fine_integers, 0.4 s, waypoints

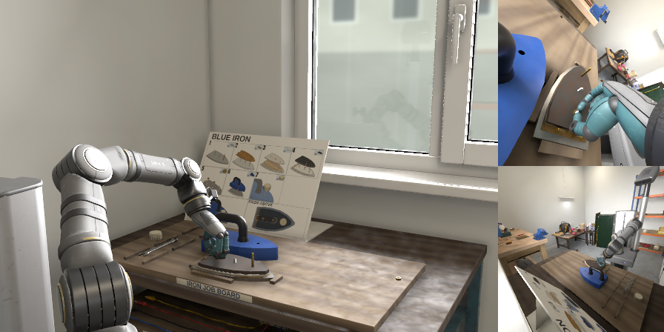R 479 6 40, 1 0 -100, -44 -90 0, 2, tips 14 27 90, 16 45 92, 6 38 53. Base. Camera -578 -574 498, 89 42 -19, 42 -91 -1
47927,569,4031,-30611,7010,-197,175,1415,2701,9048,1575,4490,9171,563,3781,5307,0,0,0

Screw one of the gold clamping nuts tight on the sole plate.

47972,810,3808,-28506,13260,-13,0,1657,3570,8622,1723,3674,8637,560,3734,5379,16,-18,-5
